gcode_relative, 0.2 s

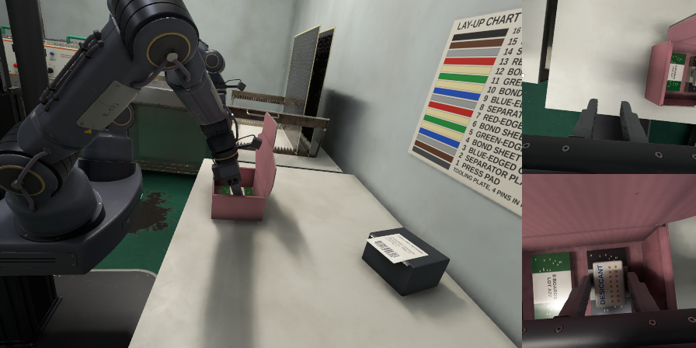R 460 -47 35, 37 -1 -93, -2 -100 0, 48. L 407 229 153, 18 -17 -97, -1 -98 18, 30. Base. Camera 359 -726 392, 20 90 -37, 98 -16 14

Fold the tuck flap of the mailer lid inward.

T1 G91 G1 X-0.2 Y0.8 Z39.3
